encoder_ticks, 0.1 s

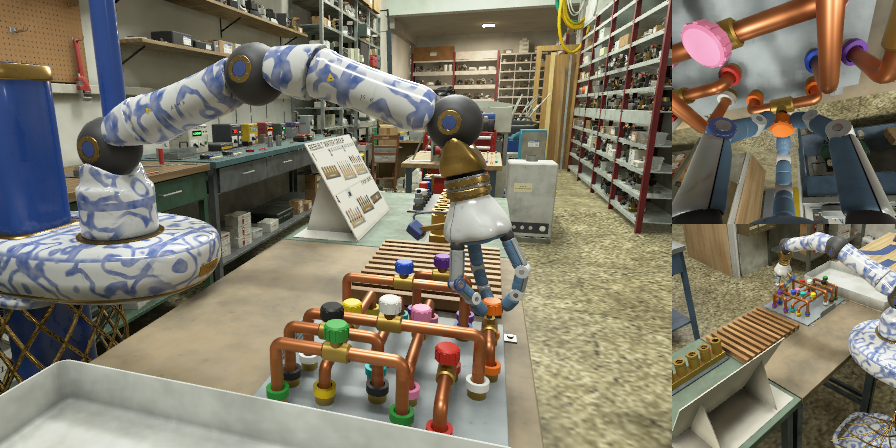R joints 1 63 -9 47 5 55 -52, 754 -74 71, 26 -9 -96, 69 71 12, 21, tips 0 -20 146, 14 8 145, -17 9 146. Torso joints 591. Base. Camera 739 -718 338, -30 92 -24, 95 31 -1
2062,2765,1945,2580,2105,2677,1459,21,0,-20,146,14,8,145,-17,9,146,591,0,0,2048

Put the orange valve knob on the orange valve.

2062,2773,1946,2574,2106,2679,1459,6,0,-5,139,0,-2,138,0,-2,137,591,0,0,2048
